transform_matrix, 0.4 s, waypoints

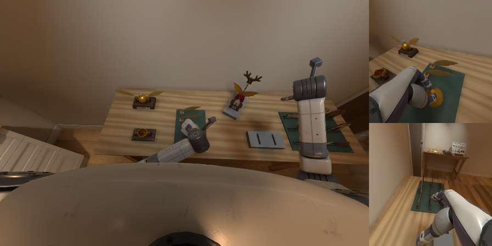R 498 -500 258, 47 -10 -87, -22 -98 0, 96, tips 15 -12 123, 21 106 124, 4 106 125, -13 107 122, -28 104 102. L 434 -38 83, 35 -32 -88, -66 -75 0, 2, tips 15 -34 124, 16 -57 126, 6 -44 64, -10 -41 56, -22 -42 52. Base. Head 3 62. Camera 114 3 718, 47 3 -88, 5 -100 0
right matrix: 0.853 -0.219 0.474 0.498 -0.192 -0.976 -0.104 -0.500 0.486 -0.003 -0.874 0.258; gripper: 0.096; thumb: 0.015 -0.012 0.123; index: 0.021 0.106 0.124; middle: 0.004 0.106 0.125; ring: -0.013 0.107 0.122; little: -0.028 0.104 0.102
left matrix: 0.659 -0.664 0.354 0.434 -0.584 -0.748 -0.316 -0.038 0.474 0.002 -0.880 0.083; gripper: 0.002; thumb: 0.015 -0.034 0.124; index: 0.016 -0.057 0.126; middle: 0.006 -0.044 0.064; ring: -0.010 -0.041 0.056; little: -0.022 -0.042 0.052
base: 0.000 0.000 0.000
head: 0.054 1.080

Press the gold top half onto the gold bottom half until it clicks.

right matrix: 0.853 -0.216 0.475 0.499 -0.191 -0.976 -0.102 -0.500 0.486 -0.004 -0.874 0.259
left matrix: 0.726 -0.567 0.390 0.418 -0.497 -0.824 -0.272 0.062 0.475 0.003 -0.880 0.103; gripper: 0.000; thumb: 0.017 -0.049 0.120; index: 0.019 -0.043 0.120; middle: 0.006 -0.045 0.062; ring: -0.010 -0.043 0.056; little: -0.021 -0.042 0.051
head: 0.051 1.078
